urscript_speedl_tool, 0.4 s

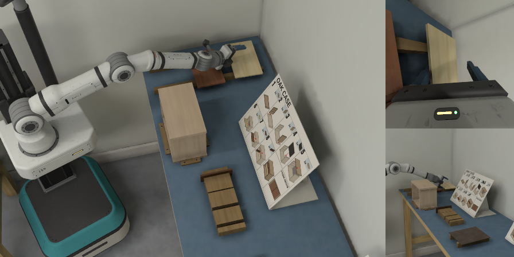R 139 1621 1588, 70 44 56, 48 -87 9, 86. Base. Camera 1680, -3 81 59, 100 4 0

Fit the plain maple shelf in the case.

speedl(in_tool([-0.008, 0.040, 0.029, -0.21, 0.00, -0.11]), a=5)
rq_move(57)
set_base([0.000, 0.000, 0.000])
